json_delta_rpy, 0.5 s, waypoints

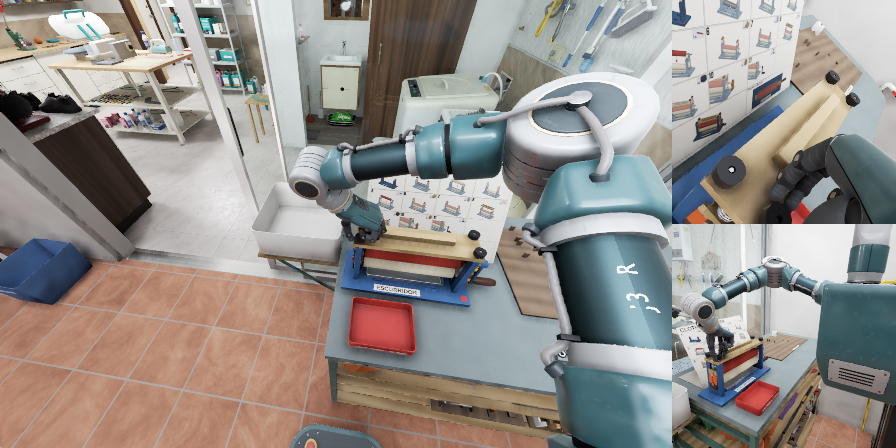R 512 6 203, 0 1 -100, 25 -97 -1, 29, tips 15 25 125, 24 68 125, 6 69 125, -10 41 66, -21 39 60. Base. Camera 135 11 633, 69 10 -72, 14 -99 0

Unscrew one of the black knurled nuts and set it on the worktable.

{"arm": {"position": {"x": 0.0, "y": -1.1, "z": -2.0}, "rotation": {"roll": 0.1, "pitch": 0.2, "yaw": 1.7}, "grip": 0.19, "thumb": {"thumb_x": 0.0, "thumb_y": 6.0, "thumb_z": 0.0}, "index": {"index_x": 0.0, "index_y": -6.6, "index_z": 0.0}, "middle": {"middle_x": 0.0, "middle_y": -4.0, "middle_z": 0.0}, "ring": {"ring_x": -0.1, "ring_y": 0.2, "ring_z": -0.9}, "little": {"little_x": 0.3, "little_y": -0.1, "little_z": 0.0}}, "base": {"forward": -0.3, "left": 0.0, "turn_left": 0.0}}
